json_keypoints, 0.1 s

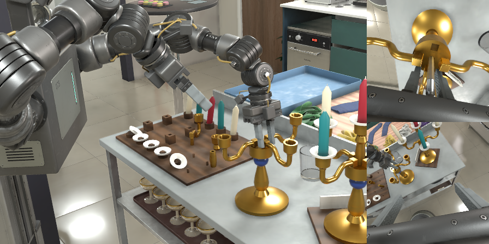R 498 -277 525, 55 30 -78, 39 -92 -8, 110. L 690 94 225, 10 -18 -98, 86 52 -1, 30. Camera 542 -1300 889, -6 92 -39, 100 4 -7
{"right": {"points": [431.6, -313.4, 618.1, 472.2, -217.7, 529.7, 523.0, -337.0, 519.5]}, "left": {"points": [677.4, 115.7, 342.8, 711.0, 106.6, 225.3, 668.6, 81.0, 225.6]}}

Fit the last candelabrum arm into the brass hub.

{"right": {"points": [431.4, -313.2, 618.4, 472.1, -217.5, 530.0, 522.8, -336.7, 519.8]}, "left": {"points": [677.5, 115.7, 348.0, 711.2, 106.5, 230.6, 668.8, 80.9, 230.9]}}
